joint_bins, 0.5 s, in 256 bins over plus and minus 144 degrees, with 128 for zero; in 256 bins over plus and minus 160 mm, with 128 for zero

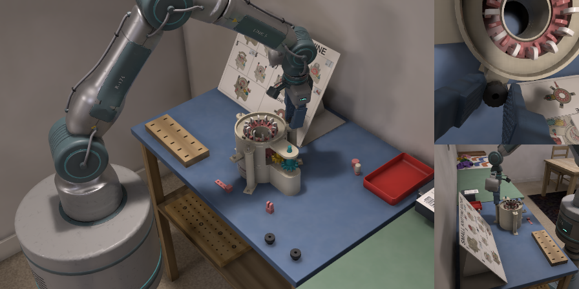R joints 17 33 95 13 51 -3, 597 -126 163, 7 17 -98, 37 91 18, 24. Torso joints 145. Base. Camera -309 -1098 1160, 43 64 -63, 79 -61 -8

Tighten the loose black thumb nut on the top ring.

126 125 133 120 118 189 40 128 128 128 128
